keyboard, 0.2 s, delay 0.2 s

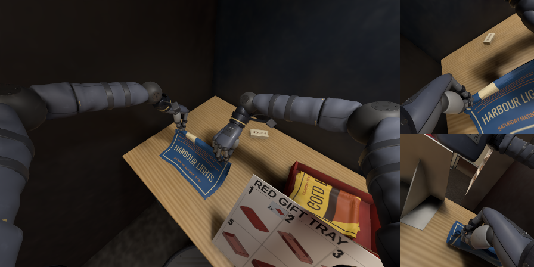R 95 513 318, -3 97 -23, -73 -18 -66, 0, tips 15 38 125, 22 50 126, 3 52 126, -13 47 121, -27 49 110. L -81 513 483, 2 98 -19, -67 -13 -73, 0, tips 14 -42 125, 21 -48 125, 2 -52 126, -13 -47 122, -28 -48 110. Base. Head 0 49. Camera 1440, 0 75 66, 100 0 0

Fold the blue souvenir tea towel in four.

R> d4 f6 w4 L> d3 f5 w4
